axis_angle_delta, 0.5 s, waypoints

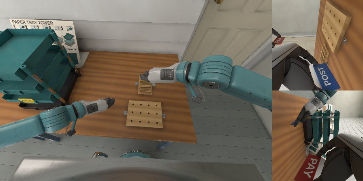R 445 -54 249, 69 17 -70, -14 98 10, 45, tips 15 5 125, 15 87 125, 6 44 68. L 396 166 108, 71 3 -70, -14 98 -10, 44, tips 16 -7 124, 15 -88 125, 6 -44 69. Base. Camera 140 1 590, 56 2 -83, 3 -100 0

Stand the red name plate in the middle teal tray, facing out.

right position: -0.1 0.1 0.0; rotation: -0.95 -0.26 -0.17 0.1; gripper: 3.1; thumb: 0.1 0.5 0.0; index: 0.0 -0.5 0.0; middle: 0.0 0.0 0.1
left position: 0.0 0.1 0.0; rotation: -0.94 -0.30 -0.18 0.1; gripper: 3.0; thumb: -0.1 -0.4 0.0; index: 0.0 0.4 0.0; middle: 0.0 0.0 0.0
base: -2.4 10.8 -1.3
